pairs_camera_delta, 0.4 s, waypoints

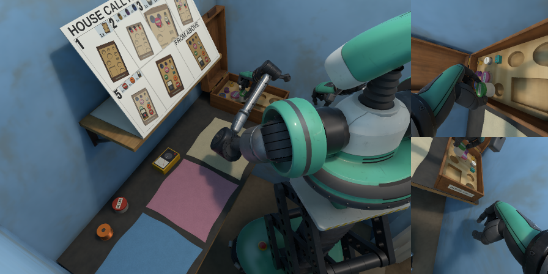R 479 -134 1146, 15 59 80, -56 -62 55, 11, tips 15 28 125, 15 66 126, 6 43 74, -10 40 66, -21 39 60. L 173 -197 1223, -34 66 67, 18 75 -64, 21, tips 15 -22 124, 16 -71 125, 6 -44 63, -10 -42 56, -22 -42 51. Base. Camera 912, -3 -65 -76

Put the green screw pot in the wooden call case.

R: position x=+0 y=+0 z=+0 grip=+1 thumb thumb_x=+0 thumb_y=+0 thumb_z=+0 index index_x=+0 index_y=-1 index_z=+0 middle middle_x=+0 middle_y=+0 middle_z=-1 ring ring_x=+0 ring_y=+0 ring_z=-1 little little_x=+0 little_y=+0 little_z=+0 | L: position x=+1 y=+20 z=+24 rotation rx=+0.2 ry=+0.0 rz=+0.1 grip=-15 thumb thumb_x=+1 thumb_y=-17 thumb_z=-4 index index_x=+2 index_y=+17 index_z=-4 middle middle_x=+0 middle_y=+0 middle_z=+0 ring ring_x=+0 ring_y=+1 ring_z=+1 little little_x=+0 little_y=+0 little_z=+0 | base forward=+0 left=+0 turn_left=+0.0
